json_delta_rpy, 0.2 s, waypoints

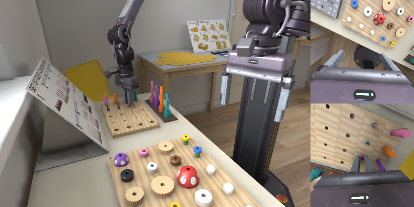R 373 -400 762, 0 0 -100, 4 -100 0, 13. L 420 143 928, 0 0 -100, 0 -100 0, 110. Camera 856 304 1133, -61 -67 -42, -73 69 -3

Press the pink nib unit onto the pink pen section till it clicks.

{"right": {"position": {"x": -0.2, "y": 0.3, "z": -0.1}, "rotation": {"roll": -0.5, "pitch": -0.1, "yaw": 0.0}, "grip": 0.00}, "left": {"position": {"x": 0.0, "y": 0.0, "z": -0.1}, "rotation": {"roll": 0.0, "pitch": 0.0, "yaw": 0.1}}}
